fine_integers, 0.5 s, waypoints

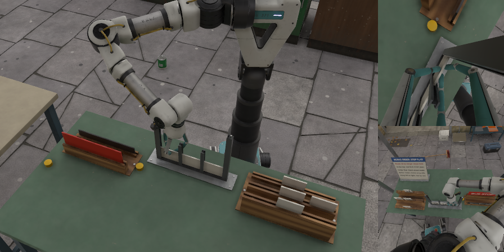R 278 -349 69, -11 -14 -98, -92 40 5, 13, tips 0 -7 199, 14 8 200, -13 9 199. Base. Camera 1214 -247 1223, -68 -2 -73, -3 100 0
27828,-34949,6895,16316,-24743,860,1307,0,-720,19935,1384,758,19984,-1332,856,19932,0,0,0

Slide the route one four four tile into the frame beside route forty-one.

27867,-34878,9877,16322,-24743,861,2032,0,-1104,19967,1693,880,19996,-1701,1111,19943,-12,-10,0
